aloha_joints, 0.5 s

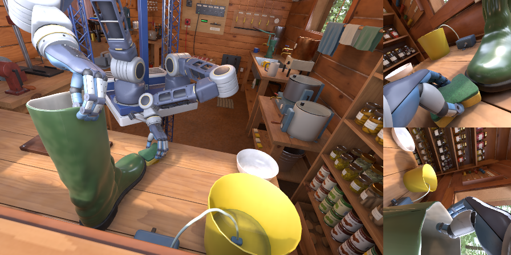R joints 51 19 18 95 55 41 -118, 714 -381 345, 42 -24 -88, 76 63 18, 7, tips 12 27 104, 18 46 106, 3 47 105, -11 48 102. L joints 2 82 65 137 34 -100 -18, 534 -172 20, 27 -39 -88, -95 -25 -18, 46, tips 13 -8 104, 18 -66 106, 3 -66 106, -11 -65 102. Torso joints 618. Camera 1049 -410 526, -65 53 -55, 57 81 10
[0.041, 1.425, 1.131, 2.388, 0.593, -1.751, -0.307, 0.57, 0.013, -0.008, 0.104, 0.018, -0.066, 0.106, 0.003, -0.066, 0.106, -0.011, -0.065, 0.102, 0.895, 0.325, 0.309, 1.666, 0.960, 0.715, -2.059, 0.09, 0.012, 0.027, 0.104, 0.018, 0.046, 0.106, 0.003, 0.047, 0.105, -0.011, 0.048, 0.102, 0.618]

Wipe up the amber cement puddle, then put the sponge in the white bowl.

[0.002, 1.400, 1.111, 2.394, 0.619, -1.755, -0.258, 0.38, 0.012, -0.014, 0.104, 0.018, -0.064, 0.106, 0.003, -0.065, 0.105, -0.011, -0.064, 0.102, 0.895, 0.323, 0.308, 1.664, 0.959, 0.718, -2.055, 0.00, 0.014, 0.040, 0.100, 0.017, 0.036, 0.102, 0.003, 0.044, 0.103, -0.011, 0.046, 0.101, 0.617]
